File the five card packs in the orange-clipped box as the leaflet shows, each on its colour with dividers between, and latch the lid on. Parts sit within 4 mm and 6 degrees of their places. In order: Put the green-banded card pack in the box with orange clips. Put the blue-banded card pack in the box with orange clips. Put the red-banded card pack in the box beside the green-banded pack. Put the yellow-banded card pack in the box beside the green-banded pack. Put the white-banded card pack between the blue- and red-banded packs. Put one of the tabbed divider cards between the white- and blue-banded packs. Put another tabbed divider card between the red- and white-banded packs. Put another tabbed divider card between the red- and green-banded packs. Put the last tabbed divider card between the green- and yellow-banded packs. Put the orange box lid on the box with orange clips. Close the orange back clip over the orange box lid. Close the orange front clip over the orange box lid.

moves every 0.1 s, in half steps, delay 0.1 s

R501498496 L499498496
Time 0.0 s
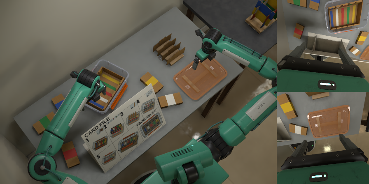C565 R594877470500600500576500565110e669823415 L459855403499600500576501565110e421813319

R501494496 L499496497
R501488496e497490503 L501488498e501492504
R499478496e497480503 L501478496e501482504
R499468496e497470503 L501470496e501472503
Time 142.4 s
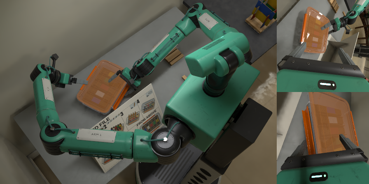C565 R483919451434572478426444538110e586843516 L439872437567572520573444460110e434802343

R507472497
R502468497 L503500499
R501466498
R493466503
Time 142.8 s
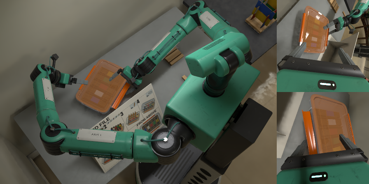C565 R484913451434572479426444538110e587840518 L439872437567572520573444460110e434802343

R487468506
R485478509
R485488509
R490496505e483488504
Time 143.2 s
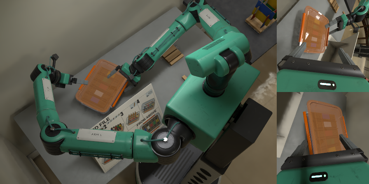C565 R481907453434572479426444539110e584836520 L439872437567572520573444460110e434802343

R494498501
hold
hold
hold
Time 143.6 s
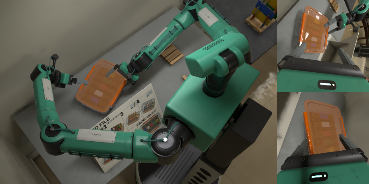C565 R480907453434572479426444539110e583835520 L439872437567572520573444460110e434802343

hold
hold
hold
R501500498
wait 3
R504484498
R506468499
R515444507
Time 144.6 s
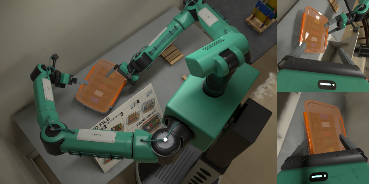C565 R480906453434572479426444539110e583834521 L439872437567572520573444460110e434802343

R523426519
R528416534
R532416544
R532418546
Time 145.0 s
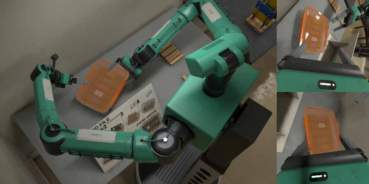C565 R484892457434572479427444539110e588825526 L439872437567572520573444460110e434802343

R530426543500498500500e539426525
R520444532e527440517
R513462520
R506484509
